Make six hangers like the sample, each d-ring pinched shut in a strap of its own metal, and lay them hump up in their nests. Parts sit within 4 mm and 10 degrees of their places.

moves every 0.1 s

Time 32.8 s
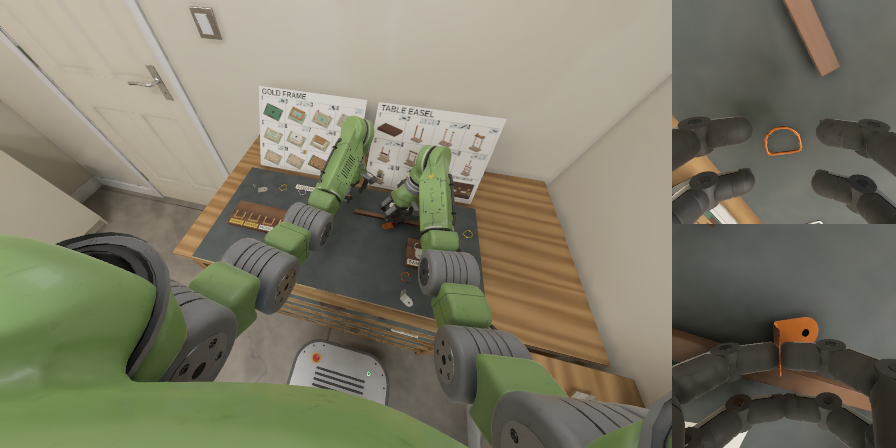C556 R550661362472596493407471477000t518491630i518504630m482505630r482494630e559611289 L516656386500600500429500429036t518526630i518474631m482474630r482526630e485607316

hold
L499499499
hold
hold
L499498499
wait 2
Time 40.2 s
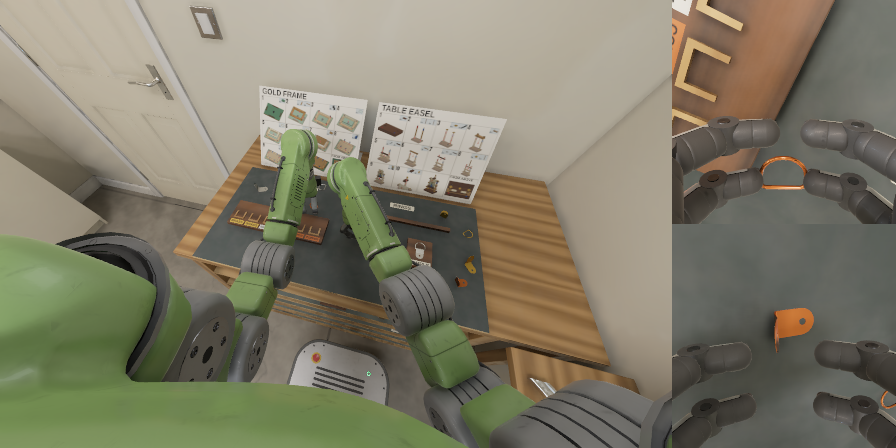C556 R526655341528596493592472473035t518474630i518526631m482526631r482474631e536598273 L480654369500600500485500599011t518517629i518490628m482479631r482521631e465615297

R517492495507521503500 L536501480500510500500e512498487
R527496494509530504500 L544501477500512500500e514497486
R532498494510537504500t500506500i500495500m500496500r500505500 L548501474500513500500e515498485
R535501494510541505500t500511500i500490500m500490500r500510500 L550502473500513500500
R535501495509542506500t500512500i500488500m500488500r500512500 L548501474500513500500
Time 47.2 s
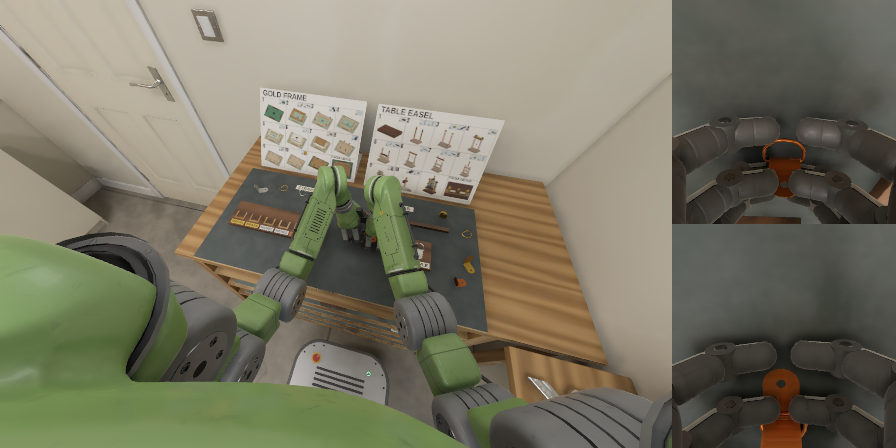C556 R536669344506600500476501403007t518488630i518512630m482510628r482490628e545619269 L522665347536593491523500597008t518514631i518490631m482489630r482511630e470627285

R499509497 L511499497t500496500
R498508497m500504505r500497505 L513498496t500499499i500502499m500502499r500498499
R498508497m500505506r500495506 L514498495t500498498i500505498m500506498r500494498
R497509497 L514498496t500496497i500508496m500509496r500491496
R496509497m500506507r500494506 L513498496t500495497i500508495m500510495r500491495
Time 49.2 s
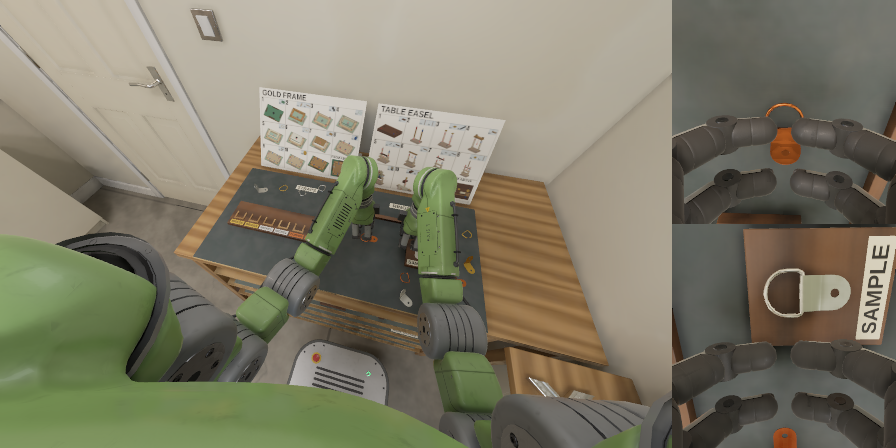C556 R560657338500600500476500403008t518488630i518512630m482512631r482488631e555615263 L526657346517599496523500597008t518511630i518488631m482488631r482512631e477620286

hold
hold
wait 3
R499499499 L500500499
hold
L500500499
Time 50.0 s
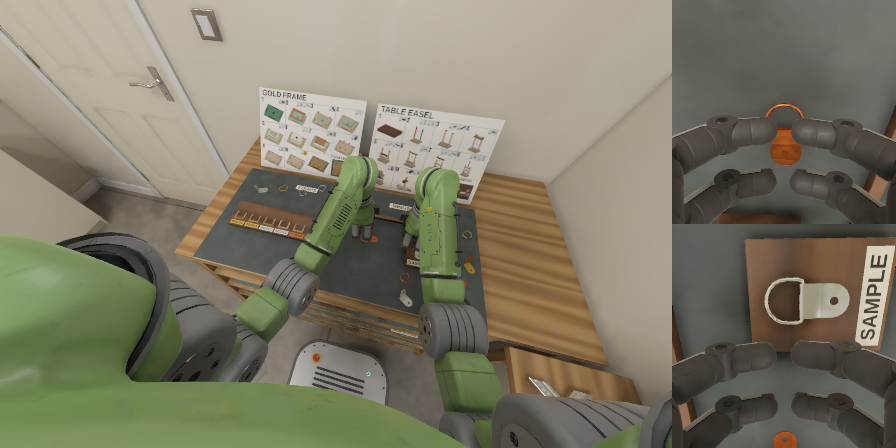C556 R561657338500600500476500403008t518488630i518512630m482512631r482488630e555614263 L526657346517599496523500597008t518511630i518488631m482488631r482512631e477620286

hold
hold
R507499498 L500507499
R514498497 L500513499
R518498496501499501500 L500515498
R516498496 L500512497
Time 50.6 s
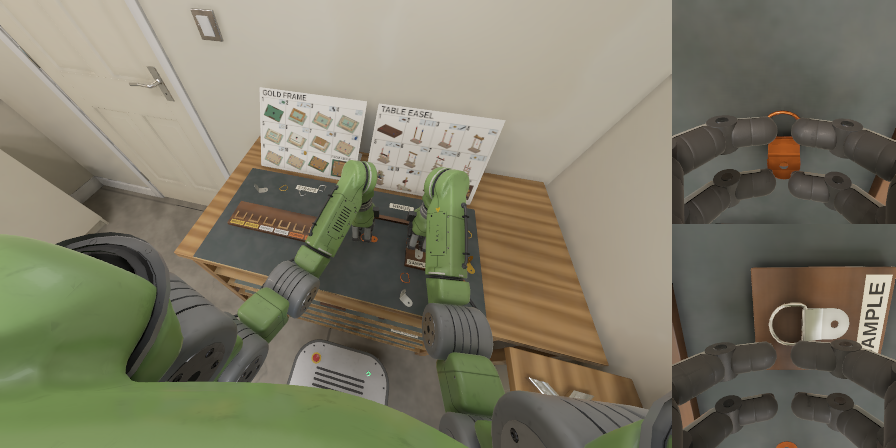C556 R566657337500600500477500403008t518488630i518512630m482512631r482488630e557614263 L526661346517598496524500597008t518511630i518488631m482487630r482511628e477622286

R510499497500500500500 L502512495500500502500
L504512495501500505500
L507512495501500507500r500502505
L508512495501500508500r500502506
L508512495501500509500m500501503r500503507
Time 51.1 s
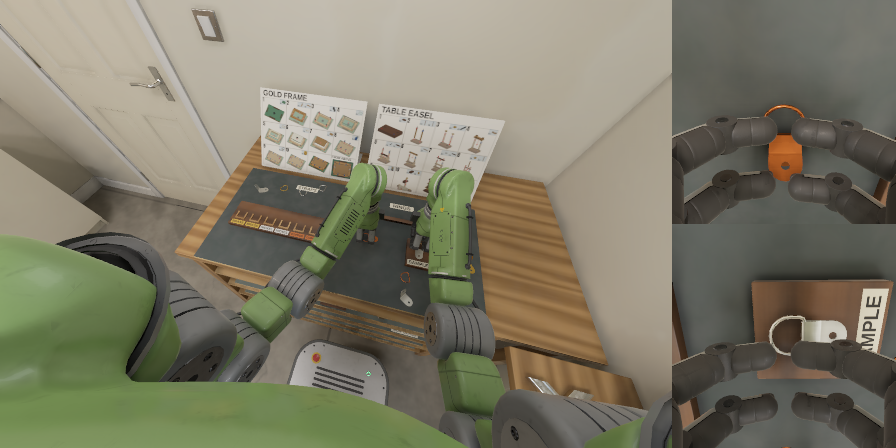C556 R568657337500600500477500403008t518488630i518512630m482512631r482488630e558614263 L529662346511599499523498597008t518512630i518488631m482487629r482511627e480622286

R501500499 L507512496501500509500r500503508
L505513497500500508500m500501503r500504508
L502514497500500507500m500501503r500504508
L500515498501500507500r500505507
L499515498501500507500r500506507
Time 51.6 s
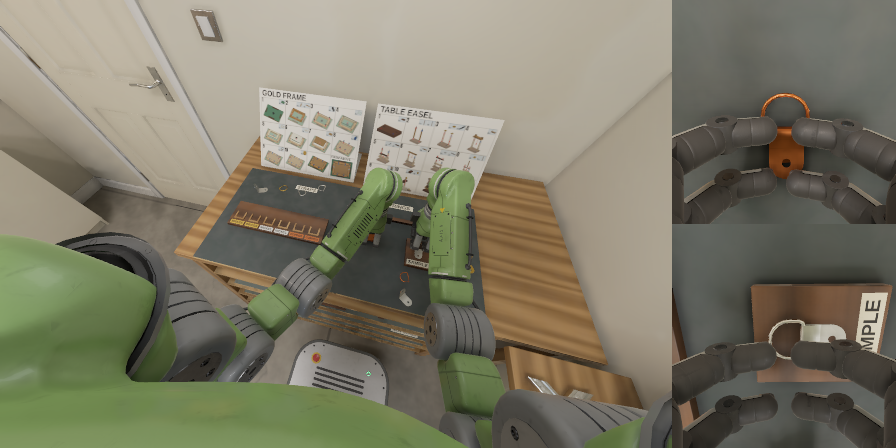C556 R568657337500600500477500403008t518488630i518512630m482512631r482488630e557614263 L531665345500600501523499597008t518512630i518488631m482488631r482510630e484620287

L498513499501500506500
L498511499r500507506
L497510499500500504500
L497508499500500504500r500508505
L498508498501499504500m500499501
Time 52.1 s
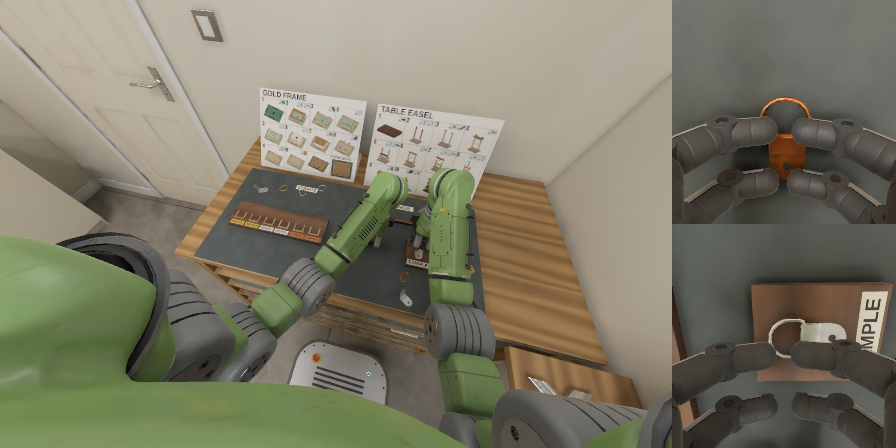C556 R568657337500600500477500403008t518488630i518512630m482512631r482488630e557614263 L532667345494600502524500597008t518512630i518488631m482490631r482510631e486620287

L498510498
L497511498500500503500m500498501r500509505
L497513497
L497514497m500497502
L496515497
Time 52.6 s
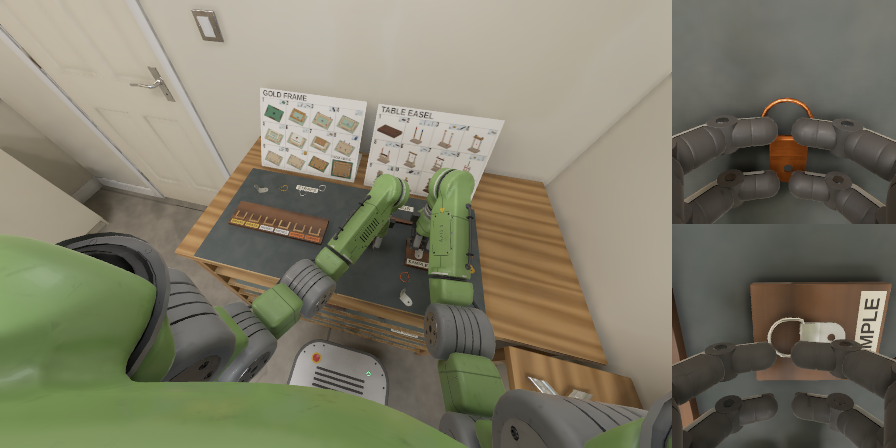C556 R568657337500600500477500403008t518488630i518512630m482512631r482488630e558614263 L532668345493600503523498597007t518512630i518488630m482490629r482511629e486621287

Lm500496503r500509507
L496513497m500496504
L497508498498500502500m500495504r500509508
L498501500498500501500t500503500i500496502m500491505r500513508
L497495501499500500500t500509500i500489501m500484504r500520507
L494489502499500499500t500514500i500486500m500477502r500528505
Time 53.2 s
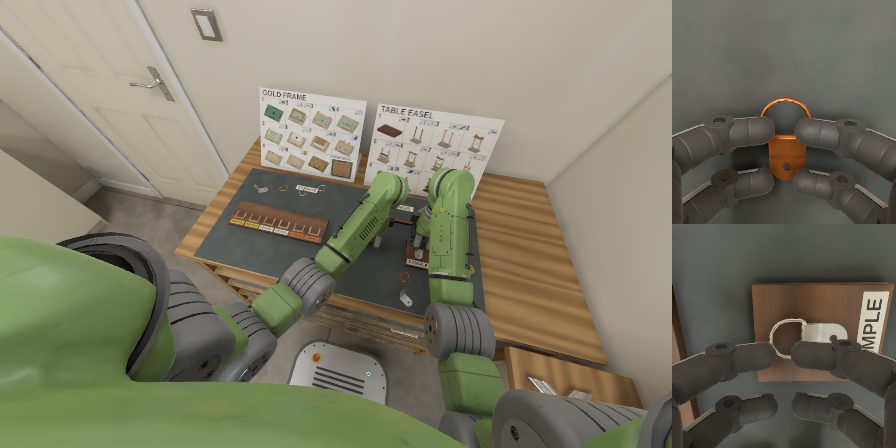C556 R568657337500600500477500403008t518488630i518512630m482512631r482488630e557614263 L531667345494600502524500597015t518515630i518485631m482483632r482517633e486620286

R499499499 L486484503499500497500t500511501m500485500r500525502
L480481504499500496500i500494500m500496498r500503497
L479486503499500497500t500502500m500504498r500492496
L483491503499500498500r500489496
L490496502r500493498
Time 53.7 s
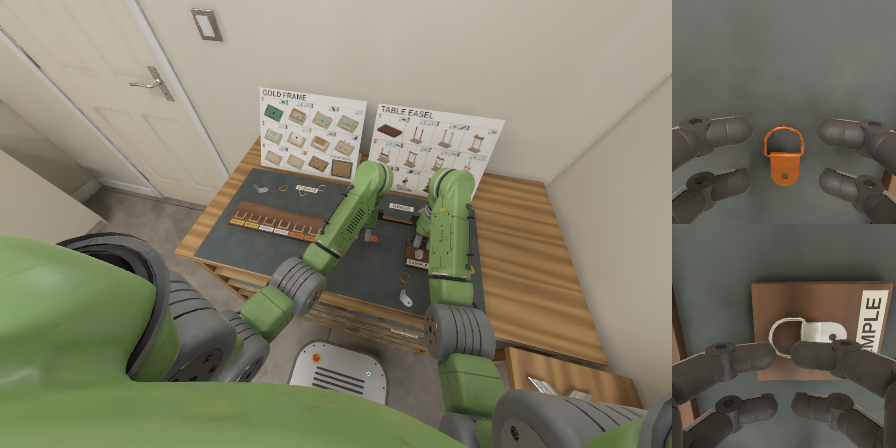C556 R568657336500600500477500403008t518488630i518512630m482512631r482488630e557614262 L524660347500600500524500597036t518526631i518474631m482473631r482529632e481618286

hold
hold
hold
L499506499501498500500
L499512499501496499500
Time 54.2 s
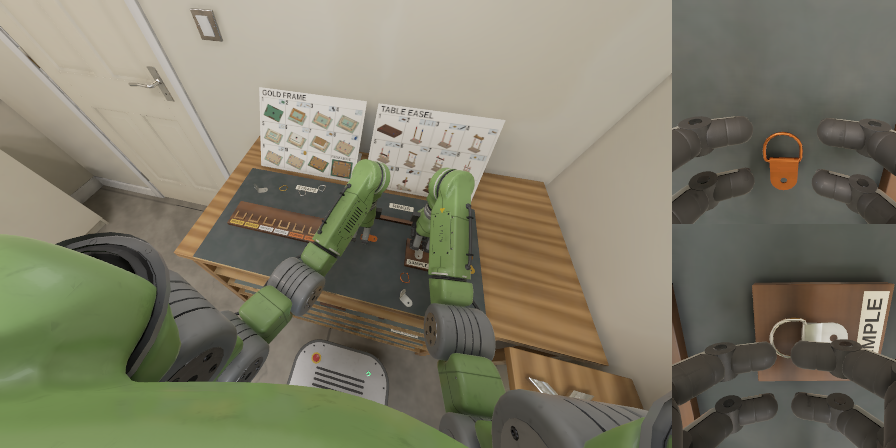C556 R568657336500600500477500403008t518488630i518512630m482512631r482488630e557614262 L523661347500600500523500597036t518526631i518474631m482474631r482526631e480619286

L499516498500496499500
L499515498500497500500
L499513499500498500500
L499508499t500499500i500503500m500503500r500497500
L499504499t500493500i500505500m500505500r500495500
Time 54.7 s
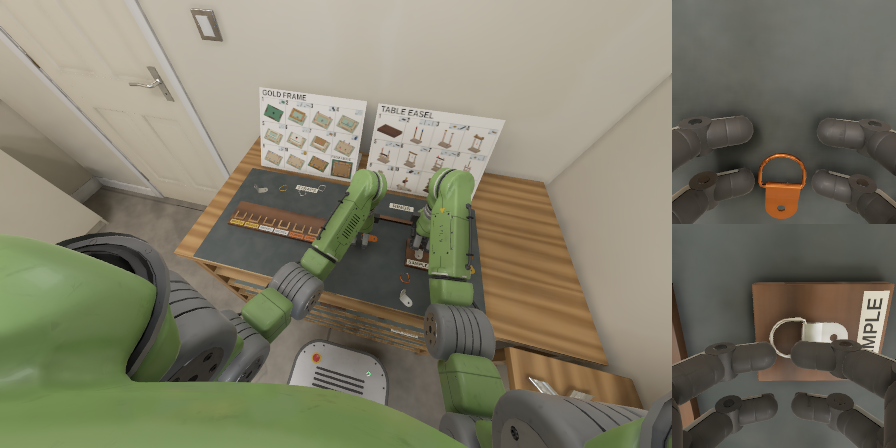C556 R568657336500600500477500403008t518488630i518512630m482512631r482488630e557614262 L522668347500600500518500598036t518526631i518474631m482474631r482526631e479623285

L499502498t500490500i500505500m500505500r500495500
Lt500497500i500505500m500505500r500495500
Lt500499500i500505500m500505500r500495500
Lt500499500m500501500r500499500
Li500503500
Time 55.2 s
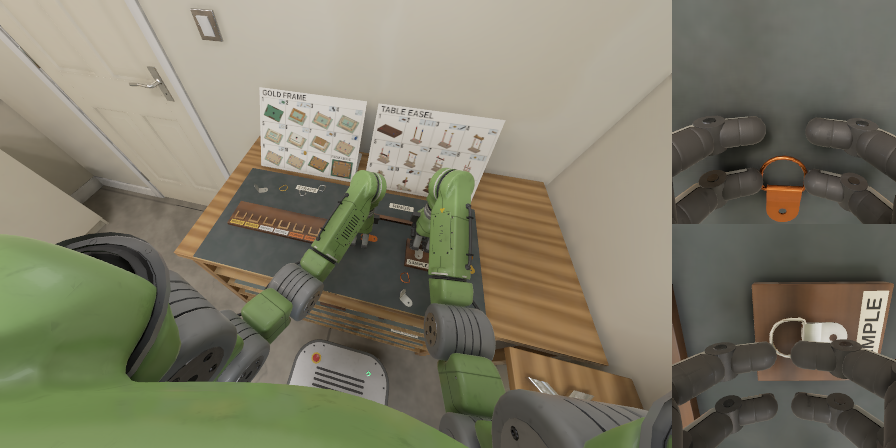C556 R568657336500600500477500403008t518488630i518512630m482512631r482488630e557614262 L522668347500600500518500598021t518519631i518482631m482479631r482521631e479623285

Lt500501500i500501500m500502499r500498499
L500499499t500500499i500504498m500506498r500494498
L500498499t500499498i500505497m500507497r500493497
L499497499
Lm500507497r500492497
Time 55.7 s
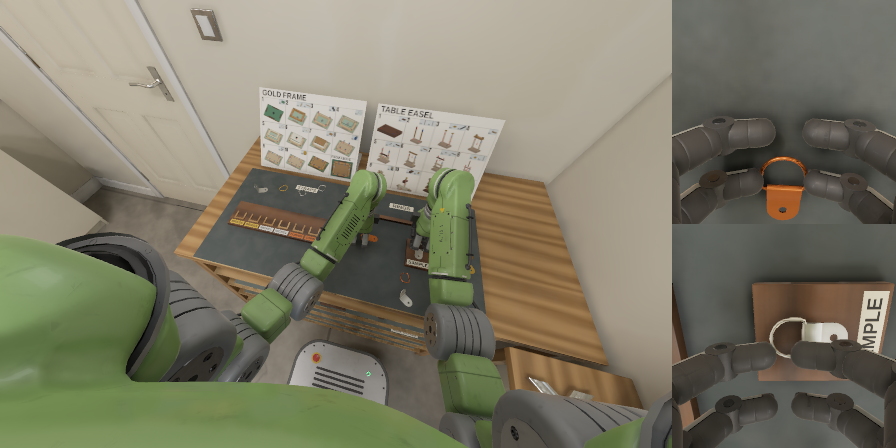C556 R568657336500600500477500403008t518488630i518512630m482512631r482488630e557614262 L522668347500600500518500598014t518518629i518487628m482480631r482521631e479623285

Lt500499499i500502499m500508496r500491496
L500499500t500498499i500502499m500509496
Li500503499m500510495r500490495
Lt500498500i500503499m500511495r500489495
Lt500499500
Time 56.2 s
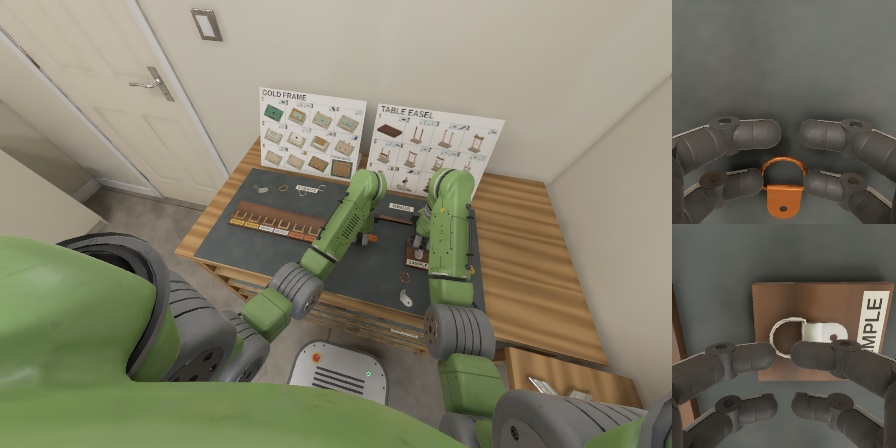C556 R568657336500600500477500403008t518488630i518512630m482512631r482488630e557614262 L522667347500600500518500598009t518515628i518491627m482480631r482521631e479622285

L499497499
L499490499
L497482500500504500500i500499500m500510495r500490495
L491476504500515500500t500501500m500510496r500490496
L481476510500526500500i500499501m500509496r500491496
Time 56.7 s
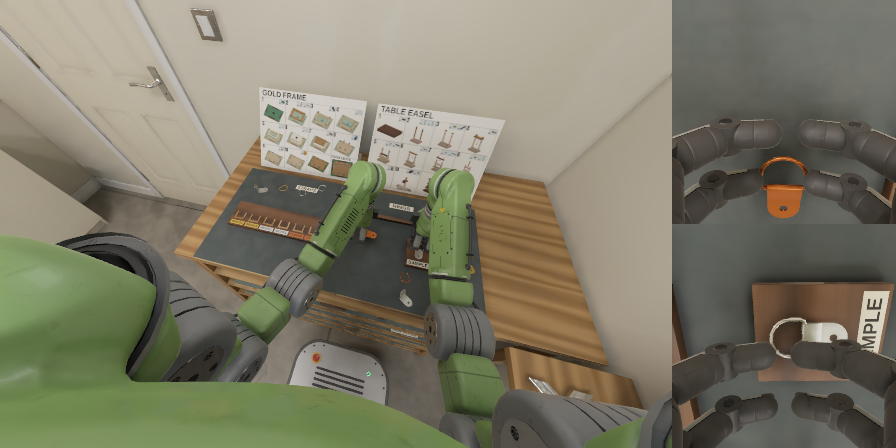C556 R568657336500600500477500403008t518488630i518512630m482512631r482488630e557614262 L520660348500600500531500595009t518516628i518490627m482480631r482521631e479619286

L468484516500534500500i500499501
L459493522500539500500
L454498524500542501500
L454499525500542501500
L454499524500542500500
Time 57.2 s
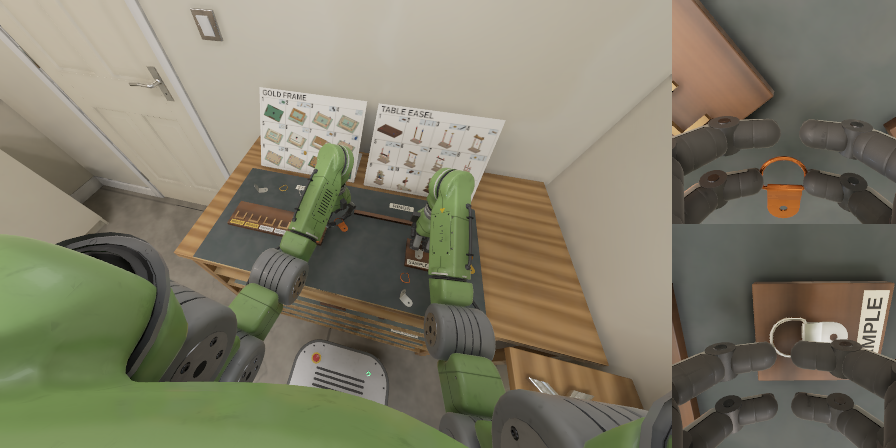C556 R568657336500600500477500403008t518488630i518512630m482512631r482488630e557614262 L499657360500600499585500553010t518516628i518490627m482480631r482521631e472612289

L455499524501542500500r500490496
L457498522501540500500m500510496
L462499520501536500500
L468499517500530500500
L473499514500525500500
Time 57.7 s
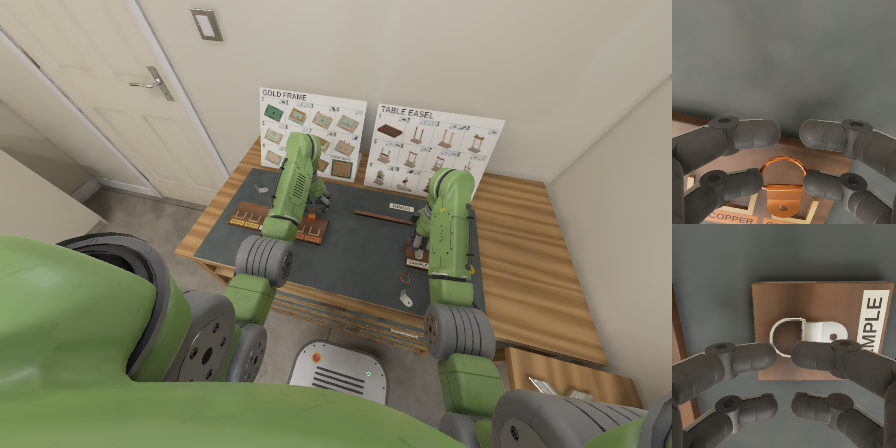C556 R568657336500600500477500403008t518488630i518512630m482512631r482488630e558614262 L479657371501600499600499493010t518516628i518490627m482480631r482521631e466607295

L480499510501519500500
L486500506501513501500m500509496
L493499502
hold
L501499499500500500500r500491496
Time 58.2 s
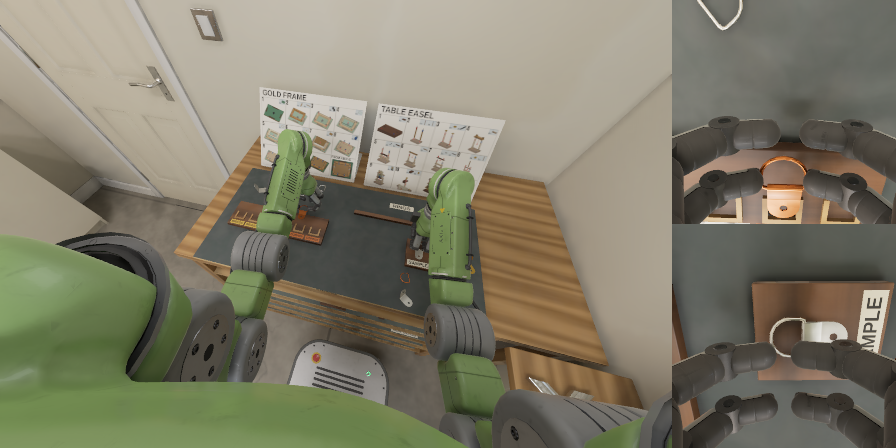C556 R568657336500600500477500403008t518488630i518512630m482512631r482488630e557614262 L474657373500600500597500477010t518516628i518490627m482479631r482521631e463605297

hold
hold
hold
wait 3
L500504499
L500510499
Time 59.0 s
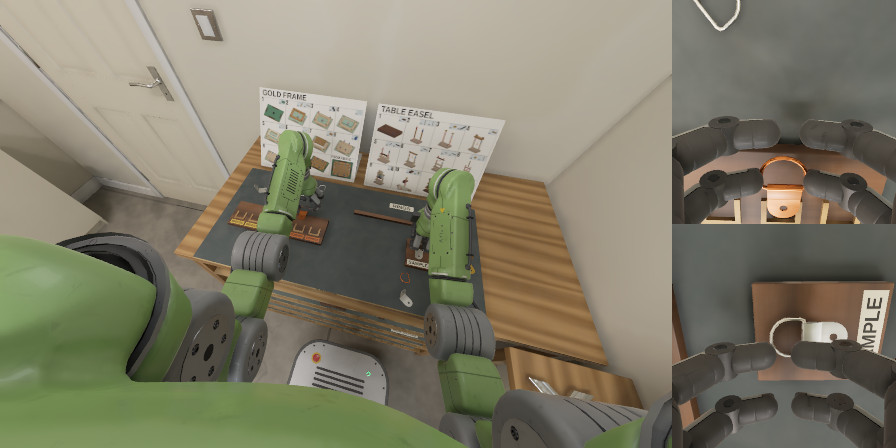C556 R568657336500600500477500403008t518488630i518512630m482512631r482488630e557614262 L475658373500600499597500477010t518516628i518490627m482480631r482521631e464605298

L499513498
L499511497
L499509495501500500500
L499506495
L499503493
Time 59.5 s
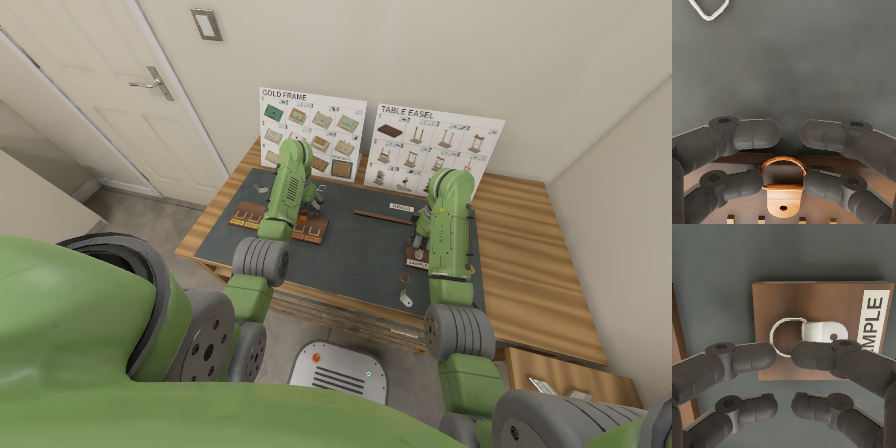C556 R568657336500600500477500403008t518488630i518512630m482512631r482488630e557614262 L474664372500600500597500477010t518516628i518490627m482480631r482521631e463609296

L498501491
L497499489
L497499488
L497499490t500503501i500495501m500505497r500495497
L498500492t500509502i500487503m500497499r500503499
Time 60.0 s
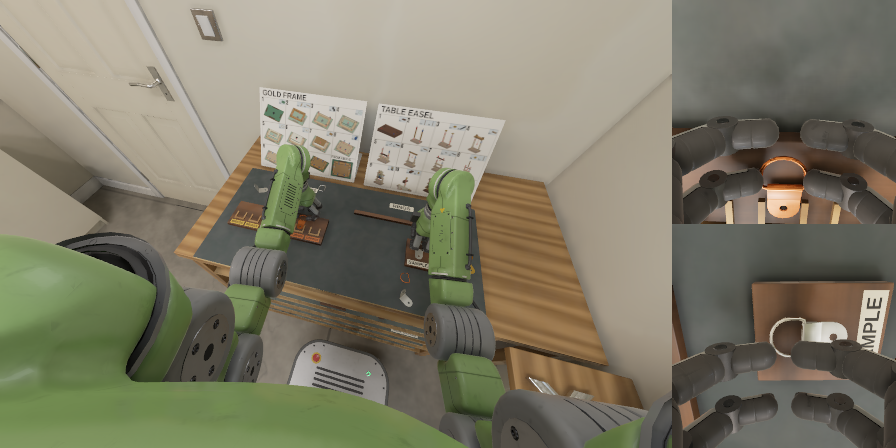C556 R568657336500600500477500403008t518488630i518512630m482512631r482488630e557614262 L473664367500600501597500477014t518518629i518487628m482479631r482521631e462610291

Lt500513504i500482503m500491500r500509500
Lt500511503i500485502m500490500r500510500
L500499499r500507500
Lm500497500r500503500
Lt500500499
hold
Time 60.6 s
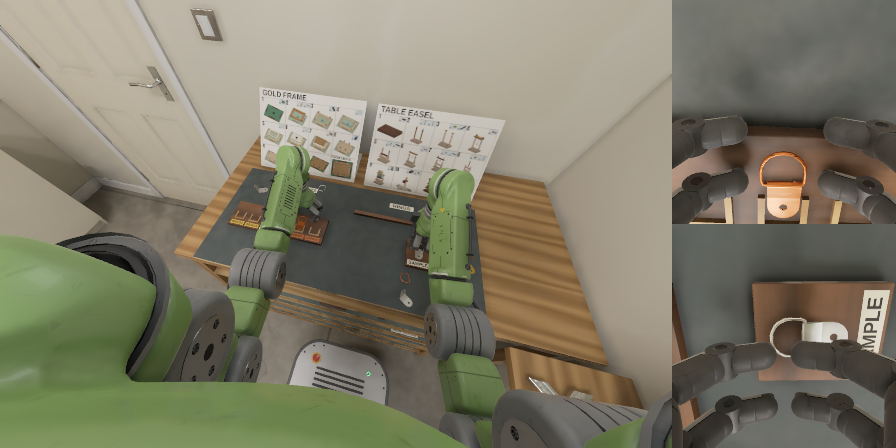C556 R568657336500600500477500403008t518488630i518512630m482512631r482488630e557614262 L473664366500600500597500477044t518530631i518471631m482470630r482530630e462610290

hold
R508499496500506500500t500493500i500506500m500506499r500494500 L500492500500494500500t500497499i500503500m500504500r500496500
R517499494500513500500t500488500i500512500m500512499r500488500 L499485501500485500500i500502499m500502499r500498499
R526499490500520500500t500487501i500513500m500513500r500487500 L497483504500471500500t500496498i500505498m500505498r500495498
R533500488500525500500 L495488507500460500500t500501500i500501500m500501500r500499500
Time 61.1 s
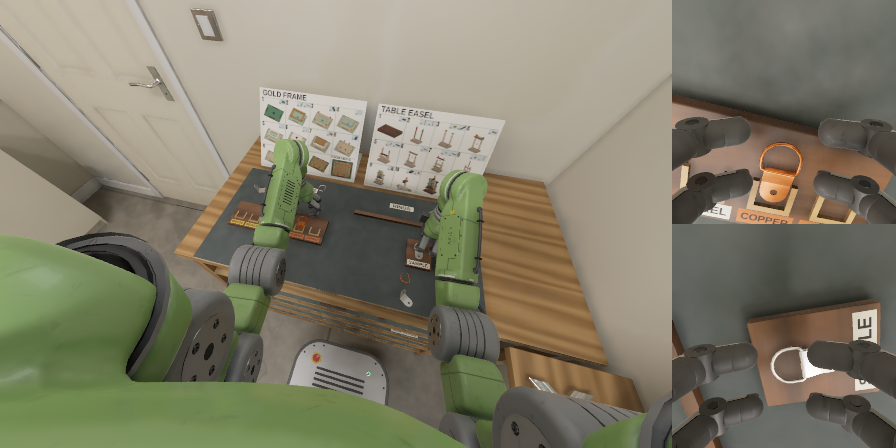C556 R575657334500600500458500409031t518476631i518523631m482523630r482477631e559615261 L472659368500600500600500505037t518526630i518474629m482474629r482526629e462609291

R541500485500532500500t500496500 L493492511500455500500t500499500i500504500m500504500r500496500
R546500483500536500500t500499500 L492495512500454500500t500500501i500500501m500500501r500500501
R546499483500536499500 L491497513500453500500t500499500i500502500m500502500r500498500
R543499485500534499500 L491498513500453500500i500499501m500499501r500501501
R537499487500529499500e513498501 L491498513500453500500
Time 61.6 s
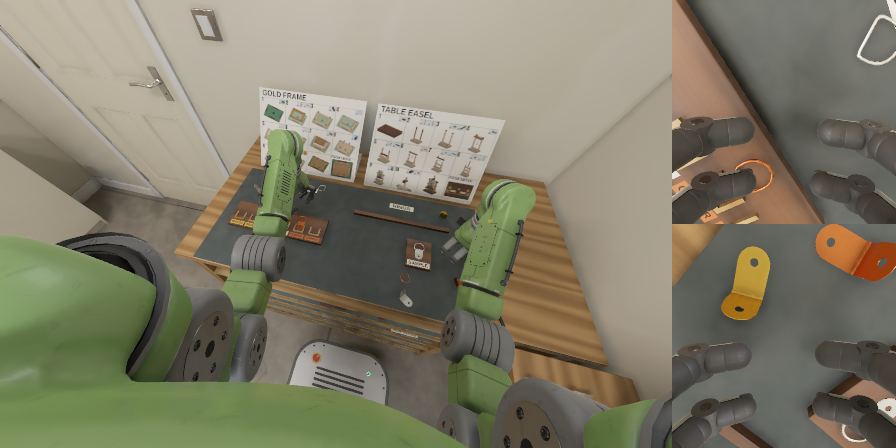C556 R598657326500600501413500450036t518474631i518526631m482526631r482474631e566617259 L468657375500600500564500577035t518526630i518475630m482475630r482525630e461610298

R530499489499524500500e511494499 L491499513500453500500
R523499491499518500500e509497501 L491499513500453500500e499501510
R516499493500513499500 L491499512500453500500
R509499496500507499500 L491499512500453501500
R503499498 L492499513501454501500
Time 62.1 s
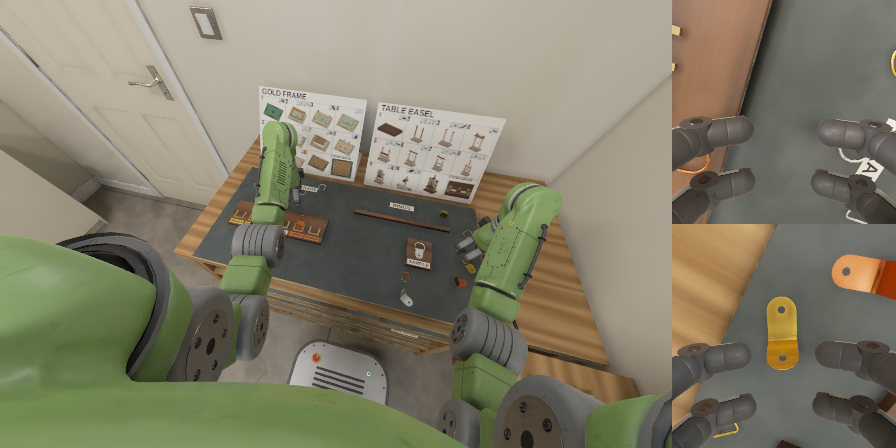C556 R607656323500600500404500473036t518474631i518526631m482526631r482474631e570615258 L463656381500600499486501599036t518526630i518475631m482474631r482526631e460609306

L491500513501454500500
L491499513501453500500
L491499513500453500500
L491499513500453500500
L491499513500453500500
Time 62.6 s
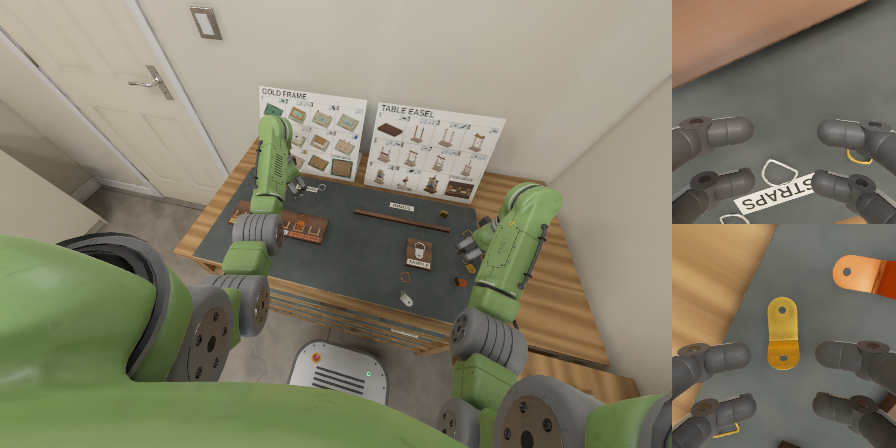C556 R607656323500600500404500473036t518474631i518526631m482526631r482474631e570615258 L459656389500600499417500556036t518526630i518475631m482474631r482526631e458610313

L491499513501453500500
L491499512501453500500
L492499512500453500500
L492498513500453500500
L492499513500453500500
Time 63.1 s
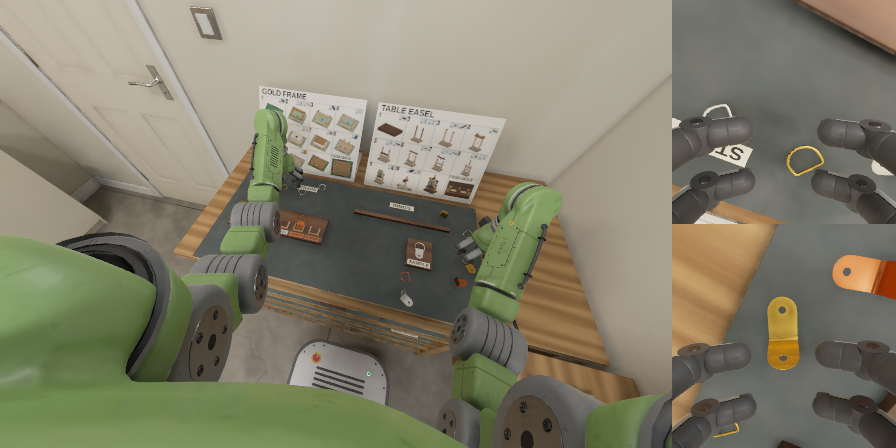C556 R607656323500600500404500473036t518474631i518526631m482526631r482474631e570615258 L454656396500600499403500476036t518526630i518474631m482474631r482526631e456607319

L491499512501455501500
L492499510501459501500
L495499506501474500500
hold
hold
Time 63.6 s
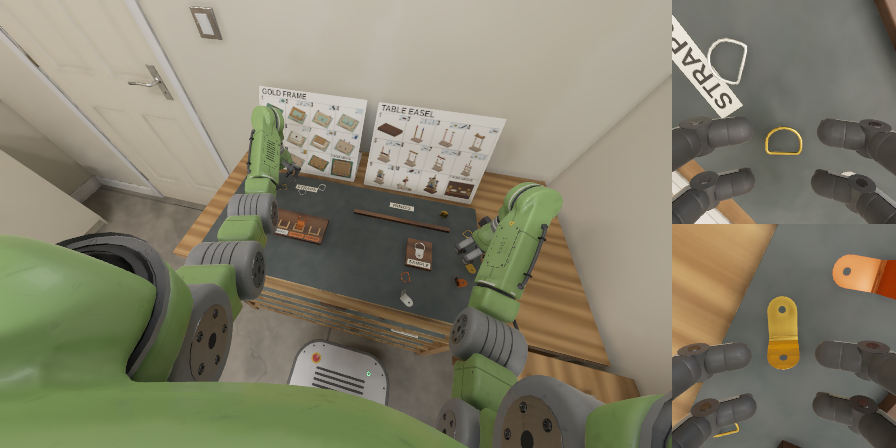C556 R607656323500600500404500473036t518474631i518526631m482526631r482474631e570615258 L452656400500600500424500435036t518526630i518474631m482474631r482526631e454604323

L500499498500500500500
hold
hold
R500508499t500503500i500497500m500497500r500503500 L501506499
R500517499500499500500t500503499i500497499m500497499r500503499 L501514499
R500523499t500505498i500494498m500494498r500506498 L500521498
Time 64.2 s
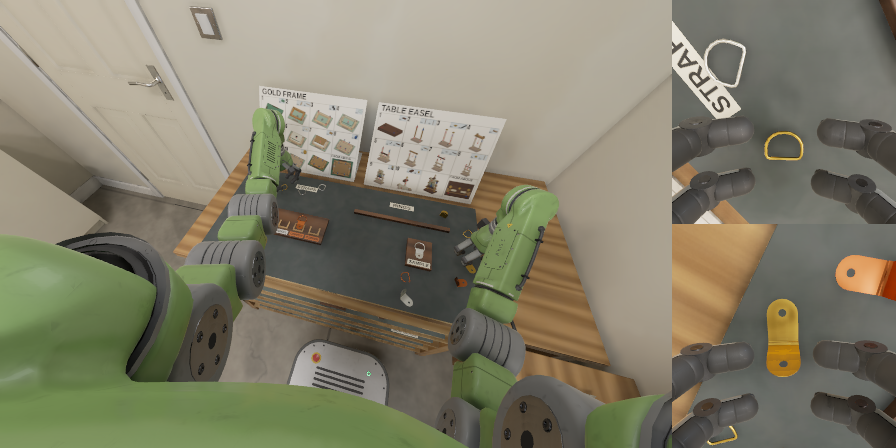C556 R607659323500600500404500472032t518476631i518524630m482524630r482476630e570617258 L452659400500600499424500435036t518526630i518474631m482474631r482526631e455605323

R500524499t500500499i500499500m500499500r500501500 L500521499
R500519498t500502499i500496499m500496499r500504499 L500517499
R500513498501500500500t500502501i500499501m500499501r500501501 L500510499t500497501i500503500m500503500r500497500
R500507499t500508501i500496501m500496501r500504501 L500505498t500495501i500505500m500505500r500495500
Rt500503501i500496501m500496501r500504501 L500502498t500495500i500505500m500505500r500495500
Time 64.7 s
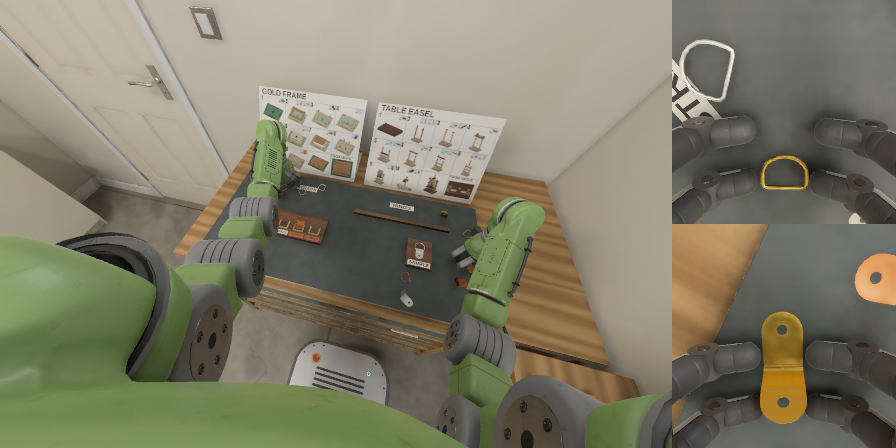C556 R607667323500600500404500472024t518481630i518520630m482520630r482480630e569622257 L452667400500600499424500435031t518524631i518477631m482476631r482523631e454607323

Rt500503501r500504501 Lt500496500i500505500m500505500r500495500
Rt500502500i500495500m500495500r500505500 Li500505500m500505500r500495500
Rt500503500i500495500m500495500r500505500 Lt500498500m500501500r500499500
R500501499t500499500i500498500m500499500r500501500 L500499499t500497500r500500499
Rt500501499i500495498m500497498r500503498 L500499499t500501500m500502499r500497499
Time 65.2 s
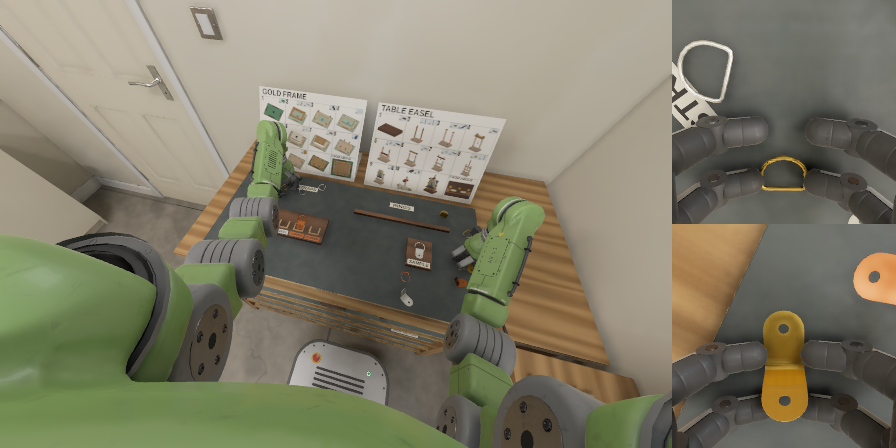C556 R607667323500600500404500472018t518483631i518518631m482514630r482486630e570622258 L452667400500600500424500435020t518519631i518483631m482479631r482521631e455607323

R500500499t500504497i500491496m500495496r500506496 L500498499t500500499i500504498m500506498r500494498
R501498499t500505497i500491496m500493496r500507496 L500497499t500499498i500505497m500507497r500492497
R501497499t500507497i500489495m500493497r500507497 L500496499t500497498i500505497m500508496
Li500504498m500509496r500491496
R499498498 Lt500498499i500503499m500510496r500490496
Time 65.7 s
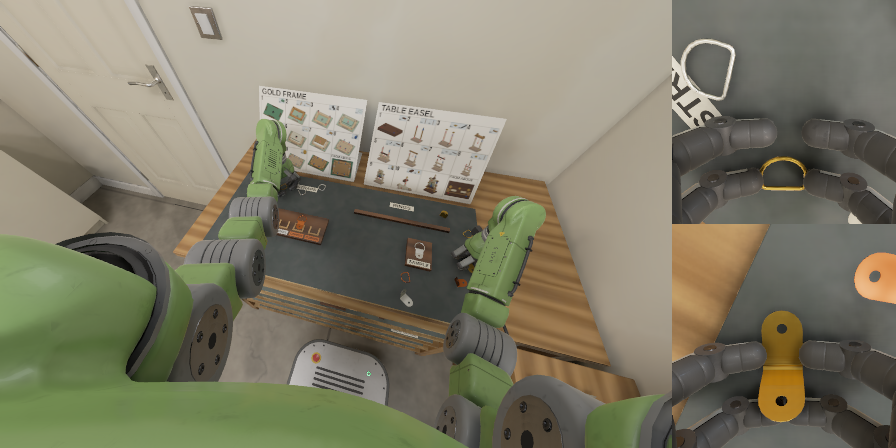C556 R607667323500600500404500472018t518483631i518517630m482507626r482493626e569622257 L452666400500600500424500435013t518517629i518488628m482479631r482521631e454606323

Rt500508496m500499500 Lt500498499i500503499m500511495r500489495
hold
R500498499t500507496i500491497m500500501r500500501
R500489499500499500500t500506496i500492497m500501501r500499501
R498479500500497500500t500505497i500493497m500502501r500498501
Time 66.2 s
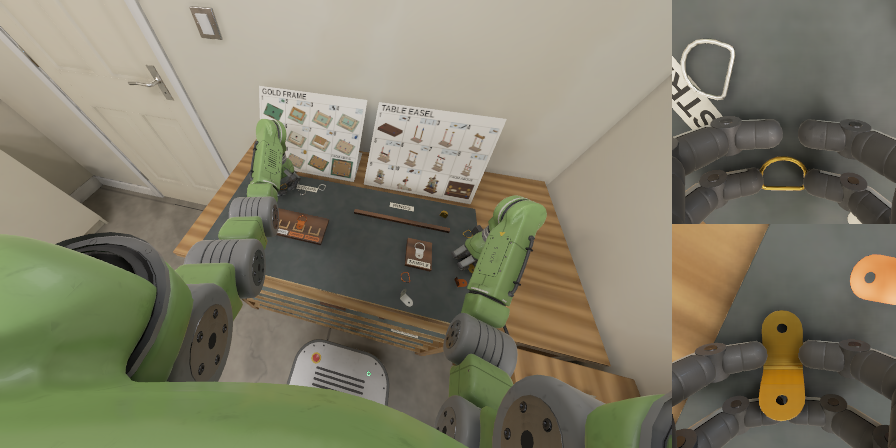C556 R607665323500600500404500471018t518483631i518517631m482507627r482493627e569621257 L452666400500600500424500435008t518515628i518491627m482479631r482521631e454606323

R487474502500492500500i500493497m500502501r500498501 Lt500501500i500499500m500510495r500490495
R472476504500487500500t500504498i500494497m500502501r500498501 L500499498t500501501m500509496r500490496
R455484508500483500500m500502501r500498501 Li500498501r500491496
R444493510499480501500 Lt500501501
R438499511499478501500
